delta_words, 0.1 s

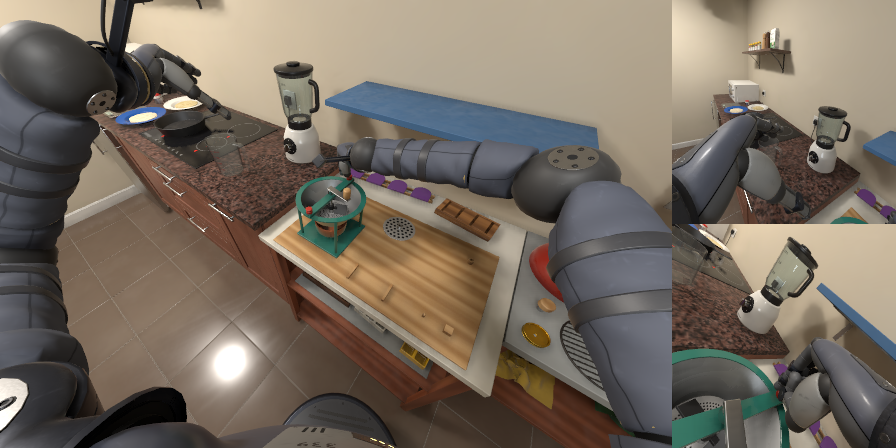R 21 397 597, -7 94 34, -18 -34 92, 0, tips 21 44 80, 18 46 124, 6 44 74, -10 40 66, -22 39 60. L -233 133 453, 40 63 66, 62 34 -70, 96, tips 15 12 123, 21 -106 124, 4 -106 125, -13 -107 122, -28 -104 102. Base. Camera 1483, 0 73 69, 100 0 0

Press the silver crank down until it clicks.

R left 24 up 4 near 37 tipaway 0t500500500i500500500m500500500r500500500l500499500 L near 1 tipaway 0
